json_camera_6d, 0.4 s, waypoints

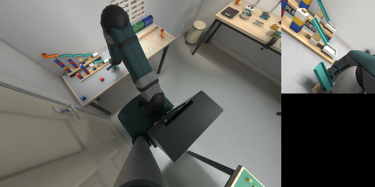R -256 -252 904, -3 38 93, -54 -79 30, 21, tips 15 29 124, 21 65 125, 4 64 125. Base. Camera 1583, 0 -36 -93
{"arm": {"position": [-0.256, -0.252, 0.904], "rotation": [-0.840, 0.493, -0.228, -0.542, -0.785, 0.300], "gripper": 0.021, "thumb": [0.015, 0.029, 0.124], "index": [0.021, 0.065, 0.125], "middle": [0.004, 0.064, 0.125]}, "base": [0.000, 0.000, 0.000]}

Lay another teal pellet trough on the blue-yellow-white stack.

{"arm": {"position": [-0.391, -0.292, 0.836], "rotation": [-0.727, 0.631, -0.270, -0.686, -0.680, 0.259], "gripper": 0.007, "thumb": [0.017, 0.047, 0.119], "index": [0.020, 0.053, 0.122], "middle": [0.005, 0.057, 0.123]}, "base": [0.000, 0.000, 0.000]}
